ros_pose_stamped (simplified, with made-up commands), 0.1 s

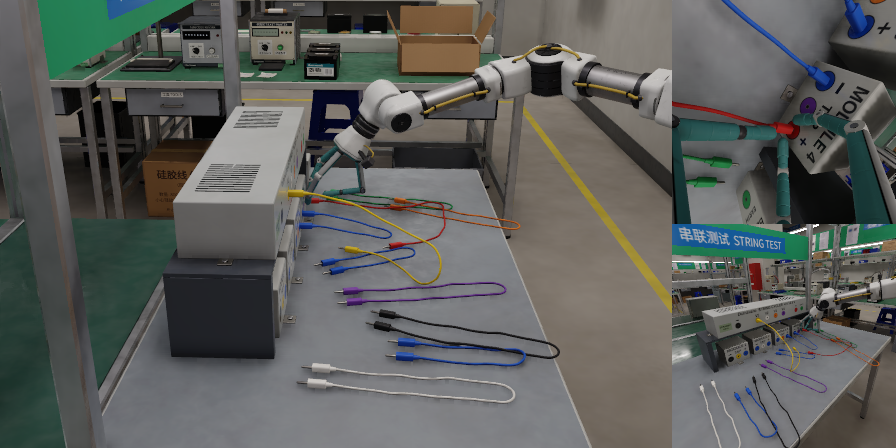R 861 -474 819, 56 0 -83, 83 1 56, 25, tips 0 -16 168, 18 9 199, -18 9 199. Base. Camera 736 1152 1460, 4 -92 -40, -100 -4 0
pose: {position: {x: 0.8607, y: -0.4738, z: 0.8193}, orientation: {x: 0.673, y: 0.678, z: 0.207, w: 0.210}}
gripper: {position: 0.0252}
thumb: {thumb_x: 0.0000, thumb_y: -0.0164, thumb_z: 0.1676}
index: {index_x: 0.0184, index_y: 0.0094, index_z: 0.1992}
middle: {middle_x: -0.0178, middle_y: 0.0091, middle_z: 0.1990}
base: {forward: 0.0000, left: 0.0000, turn_left: 0.000}

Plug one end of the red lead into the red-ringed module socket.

pose: {position: {x: 0.8568, y: -0.4737, z: 0.8184}, orientation: {x: 0.673, y: 0.678, z: 0.207, w: 0.210}}
gripper: {position: 0.0246}
thumb: {thumb_x: 0.0000, thumb_y: -0.0162, thumb_z: 0.1678}
index: {index_x: 0.0179, index_y: 0.0092, index_z: 0.1993}
middle: {middle_x: -0.0175, middle_y: 0.0092, middle_z: 0.1992}
base: {forward: 0.0001, left: 0.0000, turn_left: 0.000}
